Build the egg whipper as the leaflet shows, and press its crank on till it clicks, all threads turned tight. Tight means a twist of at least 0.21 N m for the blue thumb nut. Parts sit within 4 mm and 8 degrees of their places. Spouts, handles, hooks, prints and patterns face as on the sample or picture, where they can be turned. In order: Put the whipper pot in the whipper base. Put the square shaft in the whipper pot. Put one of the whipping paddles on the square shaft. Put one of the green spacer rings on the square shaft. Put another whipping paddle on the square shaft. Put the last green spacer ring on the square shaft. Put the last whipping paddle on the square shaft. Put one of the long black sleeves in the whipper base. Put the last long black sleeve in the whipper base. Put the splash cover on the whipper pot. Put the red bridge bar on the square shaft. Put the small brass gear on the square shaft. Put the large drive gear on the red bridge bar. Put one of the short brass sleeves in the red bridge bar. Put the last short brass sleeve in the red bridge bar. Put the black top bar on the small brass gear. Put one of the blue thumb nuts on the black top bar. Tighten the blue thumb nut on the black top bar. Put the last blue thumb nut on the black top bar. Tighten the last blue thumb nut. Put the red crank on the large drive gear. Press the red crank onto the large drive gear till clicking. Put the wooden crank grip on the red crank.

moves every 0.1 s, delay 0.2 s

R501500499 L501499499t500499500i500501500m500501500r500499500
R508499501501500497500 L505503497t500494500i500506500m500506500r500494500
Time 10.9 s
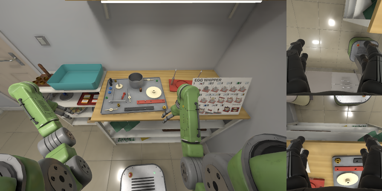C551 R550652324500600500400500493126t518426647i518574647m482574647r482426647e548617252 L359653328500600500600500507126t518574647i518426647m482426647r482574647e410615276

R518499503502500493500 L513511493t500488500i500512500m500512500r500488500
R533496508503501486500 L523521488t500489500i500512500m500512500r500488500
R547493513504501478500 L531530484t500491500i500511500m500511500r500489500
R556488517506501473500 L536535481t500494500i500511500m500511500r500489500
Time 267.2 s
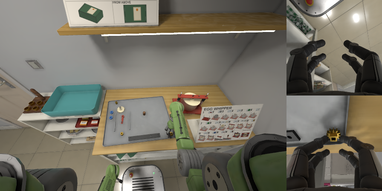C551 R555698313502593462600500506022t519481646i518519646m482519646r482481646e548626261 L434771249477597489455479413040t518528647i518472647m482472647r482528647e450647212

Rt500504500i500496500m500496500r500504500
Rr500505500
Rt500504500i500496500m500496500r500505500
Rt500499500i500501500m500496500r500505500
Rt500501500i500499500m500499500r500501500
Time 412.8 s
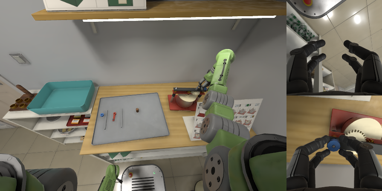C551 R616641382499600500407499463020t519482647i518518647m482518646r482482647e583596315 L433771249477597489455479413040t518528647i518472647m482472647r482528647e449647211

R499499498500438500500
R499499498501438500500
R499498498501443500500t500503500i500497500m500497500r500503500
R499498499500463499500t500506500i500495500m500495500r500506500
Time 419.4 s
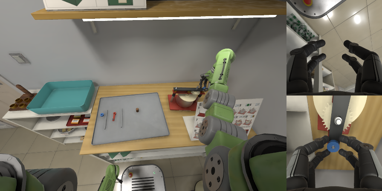C551 R616640382500600500464500593021t519482646i518518647m482518647r482482646e582594314 L433770249477597489455479413040t518528647i518472647m482472647r482528647e449647211

R499499498500440500500
R499499498500439500500
R499498499500439500500
R498499499500440500500
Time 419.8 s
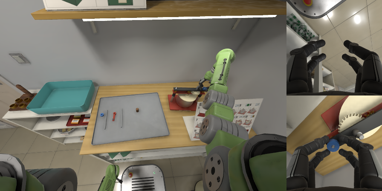C551 R616640382500600500406500533021t519482646i518518647m482518647r482482646e583595315 L433770249477597489455479413040t518528647i518472647m482472647r482528647e449647211

R498499499500440500500
R499499499500443500500t500502500i500497500m500497500r500503500
R499498499500464499500t500504500i500495500m500494500r500505500
R499498498501486499500t500504500
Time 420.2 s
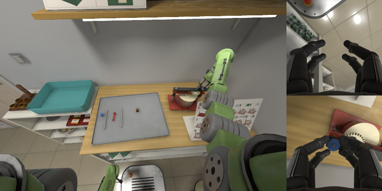C551 R616640382499600500413499451020t519482646i518518647m482518647r482482647e583595315 L433770249477597489455479413040t518528647i518472647m482472647r482528647e449647211

Rt500504500i500495500m500495500r500505500
R499499498500500500500t500502499i500496498m500497498r500503499
Rt500504498i500493497m500494497r500506497
Ri500495498m500496498r500503498
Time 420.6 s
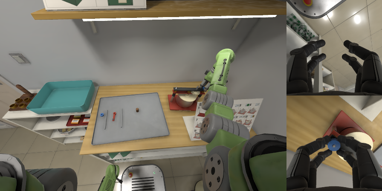C551 R616640382500600500420500441013t519485647i518514647m482512647r482488646e582596315 L433770249477597489455479413040t518528647i518472647m482472647r482528647e449647211

Rt500504499i500494498m500496499r500504499
R499498500500504500500t500504499m500497499
R499498500500524500500t500504499i500493498m500496499r500504499
R498498499500546500500t500505498i500492497m500495498r500504498
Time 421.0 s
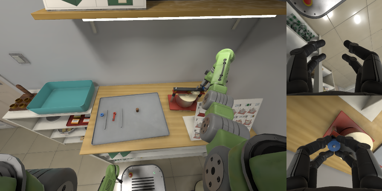C551 R616640382500600500418500442009t519488646i518512646m482507644r482492645e582596315 L433770249477597489455479413040t518528647i518472647m482472647r482528647e449647211

R498499499501558500500t500505499i500490497m500494498r500506498e500501500 Le500500501
R498499500501561500500t500506498i500490496m500493497r500507497
R499498500500561500500t500507498i500490496m500492497r500508497
R499498500500561500500e500498501 Le500500501
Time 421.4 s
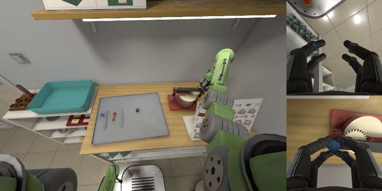C551 R616641382500600500401500512004t519490645i518509645m482506644r482493644e582596315 L433770249477597489455479413040t518528647i518472647m482472647r482528647e449647211

R498498499500561500500t499507497i500490496m500491497r500510496
R498498499500561500500
R498498499500560500500
R498498499501560500500t500506498i500495498m500493497r500508497
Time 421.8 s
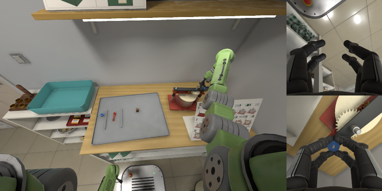C551 R616641382500600500445500584000t519491645i518507645m482505645r482493645e582595315 L433770249477597489455479413040t518528647i518472647m482472647r482528647e449647211

R498498499501560500500t500504499i500497499m500495498r500506498
R497498499500561500500t500503499i500499500m500496499r500505499
R497499499500561500500t499502499i500498499m500499499r500503499e500495499
R497499499500560500500t499502500i500499500m500500499r500502500
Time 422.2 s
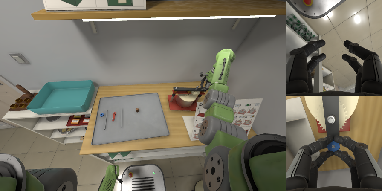C551 R616641382500600500528500596001t519491646i518508645m482506645r482492645e582593314 L433770249477597489455479413040t518528647i518472647m482472647r482528647e449647211

R497499499500560500500t499501500m500499500e500496499
R497499500500560500500t500501500i500499500m500499500r500501500
R497499500501561500500r500499500
R497499500501561500500i500499500m500499500e499495499
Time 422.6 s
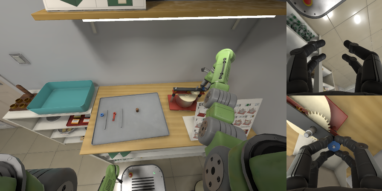C551 R616641382500600499591500541002t518491646i518508646m482508646r482493646e582591314 L433770249477597489455479413040t518528647i518472647m482472647r482528647e449647212

R497499501500560500500
R497499501500560500500t499500500i500499500r500498501
R497499501501561500500i499500500r500497501
R497499501501557500500e499493499
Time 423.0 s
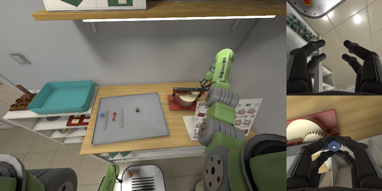C551 R616641382500600500590500457002t519490646i518509646m482509646r482494645e582587314 L433771249477597489455479413040t518528647i518472647m482472647r482528647e449647212

R498499500500537500500i500501500
R498499500500515500500t501500500
hold
hold
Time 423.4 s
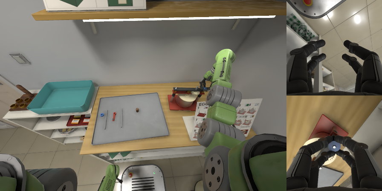C551 R616641382500600500556500417003t518489647i518509646m482510647r482495645e581585314 L433771249477597489455479413040t518528647i518472647m482472647r482528647e449647212

Rm500498499r500496501
Rm500499500r500499501
Rt499499500m500501500r500499500
Rt499498500i500502500m500501500r500498500
Rt500497500i500502500m500502500r500496500
Rt500497500i500503500m500502500r500495501
R498498500t500494500i500507501m500506500r500489502
Rt500490500i500515501m500512499r500479502
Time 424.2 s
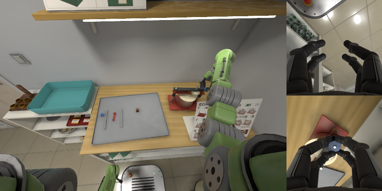C551 R616641382500600500555500417007t519487647i518510646m482513647r482497644e582586313 L433771249477597489455479413040t518528647i518472647m482472647r482528647e449647211

Rt500489500i500520501m500513500r500471503
Ri500516500
Ri500506500m500505500r500492501
Ri500499500r500501500
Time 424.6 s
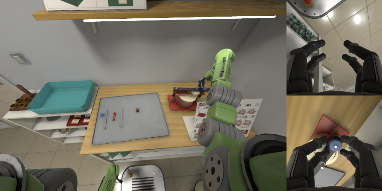C551 R616641382500600500555500417036t518475647i518528647m482525647r482472646e582585313 L433771249477597489455479413040t518528647i518472647m482472647r482528647e449647211

Rr500504500
Ri500497500
R499498498500496500500
R499496499500475500500
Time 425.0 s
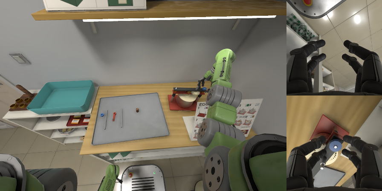C551 R616641382500600500555500417037t518474647i518527647m482526647r482473646e582585313 L433771249477597489455479413040t518528647i518472647m482472647r482528647e449647211

R499493499500453500500
R499492499500441500500e500508502 Le500499500
R498493498500439500500
R498495498500438500500
